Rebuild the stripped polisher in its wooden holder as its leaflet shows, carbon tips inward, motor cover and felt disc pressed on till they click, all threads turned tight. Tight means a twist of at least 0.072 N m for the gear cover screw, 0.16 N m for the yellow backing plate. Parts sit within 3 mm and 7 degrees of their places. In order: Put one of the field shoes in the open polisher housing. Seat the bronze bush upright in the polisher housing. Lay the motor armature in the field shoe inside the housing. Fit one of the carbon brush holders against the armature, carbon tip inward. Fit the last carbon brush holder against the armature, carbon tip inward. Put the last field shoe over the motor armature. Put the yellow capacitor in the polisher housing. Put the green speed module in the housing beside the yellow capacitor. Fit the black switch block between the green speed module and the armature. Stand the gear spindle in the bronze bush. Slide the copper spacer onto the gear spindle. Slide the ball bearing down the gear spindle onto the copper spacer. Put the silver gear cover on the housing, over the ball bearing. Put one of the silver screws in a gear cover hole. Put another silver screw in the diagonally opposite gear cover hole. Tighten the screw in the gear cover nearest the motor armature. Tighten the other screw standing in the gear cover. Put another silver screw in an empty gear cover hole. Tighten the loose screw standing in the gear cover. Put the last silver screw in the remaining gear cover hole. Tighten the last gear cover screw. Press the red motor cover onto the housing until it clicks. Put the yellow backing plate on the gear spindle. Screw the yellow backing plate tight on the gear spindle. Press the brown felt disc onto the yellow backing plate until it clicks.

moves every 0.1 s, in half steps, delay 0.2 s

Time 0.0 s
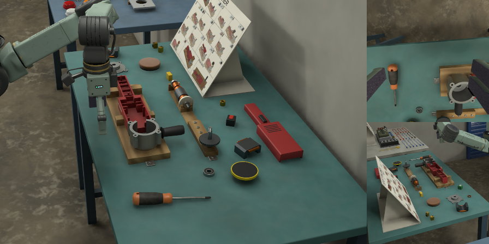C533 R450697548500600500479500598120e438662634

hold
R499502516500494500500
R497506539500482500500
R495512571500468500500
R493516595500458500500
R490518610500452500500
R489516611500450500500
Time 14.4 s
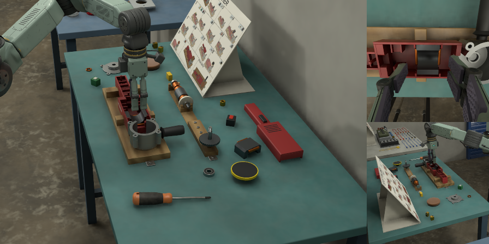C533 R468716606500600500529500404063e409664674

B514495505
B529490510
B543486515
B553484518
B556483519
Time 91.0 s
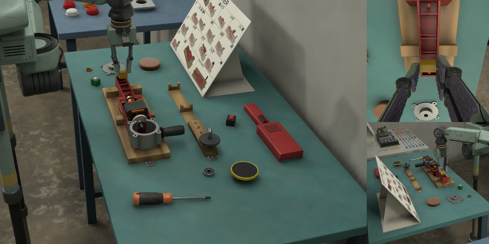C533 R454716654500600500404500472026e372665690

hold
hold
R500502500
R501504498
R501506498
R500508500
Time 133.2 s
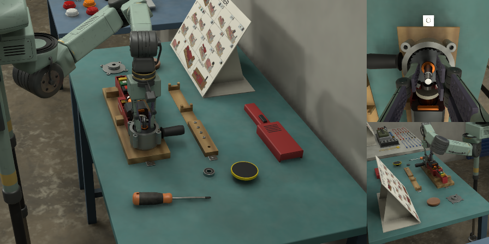C533 R476721582500600500404500471026e458669670

R504442498
R521446488
R540458477500500500522
R564478464
R580500453
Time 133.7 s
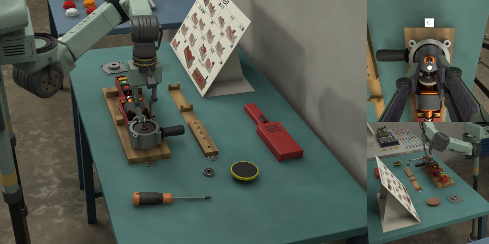C533 R477708581500600500404500471026e457664667

R583526450
R580544453
R577552456
R579554455
R579554455
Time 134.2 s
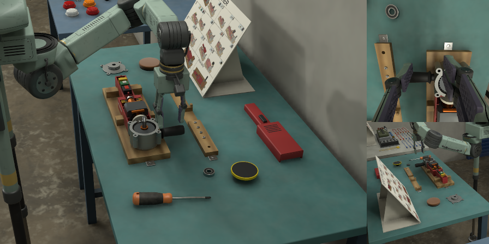C533 R496710569499600500404499471048e468664654

R580554453
R570552458
R562550463
R541546475
R525540485
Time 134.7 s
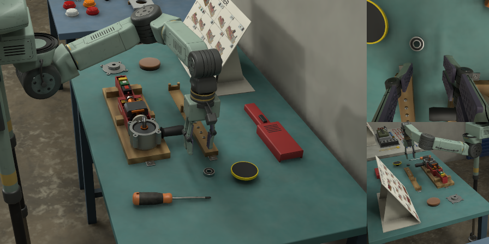C533 R516723558499600500404499471048e478672639

R509524494
hold
hold
hold
R500520500
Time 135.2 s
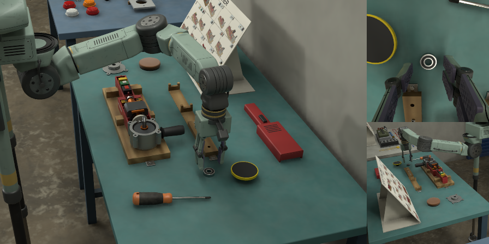C533 R522731554500600500404500471048e481676634

R500538500
R500542500
R500530500
R500516500
hold
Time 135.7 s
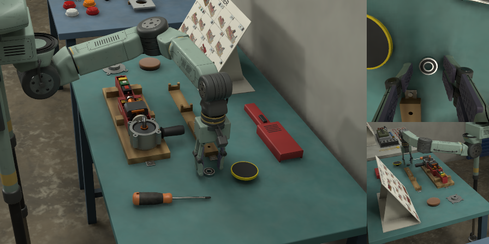C533 R522737554500600500404500471048e481678635

hold
R499500502500500500470
hold
R500500500
hold
